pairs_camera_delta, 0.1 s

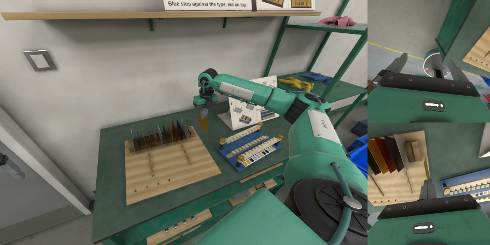R 106 -32 754, -1 78 63, 93 -23 30, 0. L -508 168 368, 0 78 62, 85 -33 41, 110. Base. Head -32 38. Camera 625, 0 -78 -62

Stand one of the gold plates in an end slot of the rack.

R: position x=+48 y=+16 z=-27 rotation rx=-0.6 ry=-1.2 rz=-0.9 grip=+1 | L: position x=+0 y=+0 z=+0 | base forward=+0 left=+0 turn_left=+0.0
